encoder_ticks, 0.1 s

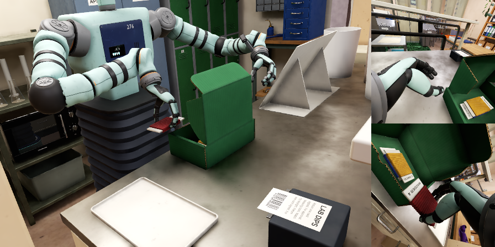R joints 56 44 -64 130 78 -133 122, 394 -128 122, 2 -24 -97, 100 8 0, 51, tips 13 6 105, 17 69 105, 3 70 105. L joints 29 56 -22 101 96 -53 58, 519 200 181, -1 -79 -62, -100 -1 2, 30, tips 13 -18 105, 18 -61 105, 4 -60 105. Torso joints 371. Base. Camera 1008 -653 456, -65 65 -39, 73 68 -9
2682,2553,1325,3525,2941,538,3436,51,13,6,105,17,69,105,3,70,105,2382,2681,1796,3198,3135,1448,2711,30,13,-18,105,18,-61,105,4,-60,105,371,0,0,2048

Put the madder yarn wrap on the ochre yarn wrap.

2762,2429,1271,3431,3042,428,3604,37,14,19,104,17,60,104,3,65,104,2380,2682,1797,3200,3135,1448,2712,31,13,-17,105,18,-61,105,4,-60,105,371,0,0,2048
